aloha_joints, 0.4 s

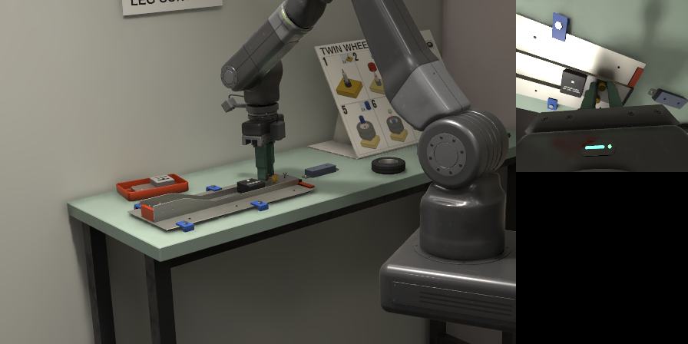R joints 13 42 86 0 52 168, 534 -179 38, -1 0 -100, -2 -100 0, 19. Torso joints 441. Camera -296 1410 535, 45 -85 -27, -89 -46 -5
[0.230, 0.734, 1.505, -0.003, 0.910, 2.929, 0.18, 0.441]

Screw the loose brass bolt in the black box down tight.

[0.230, 0.717, 1.498, -0.002, 0.935, 2.932, 0.54, 0.441]
